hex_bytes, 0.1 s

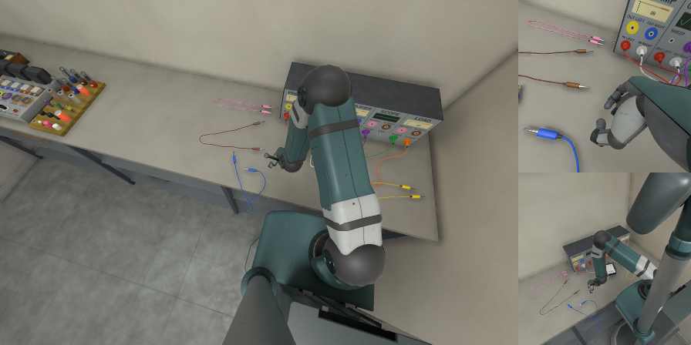R 60 843 440, -45 89 0, 38 19 91, 12, tips 17 27 107, 17 66 108, 7 44 75. Base. Camera 1756, 0 91 41, 100 0 0

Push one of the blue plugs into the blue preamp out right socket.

84B79587E7F67C5721DF2800800800800800800800800800800800800
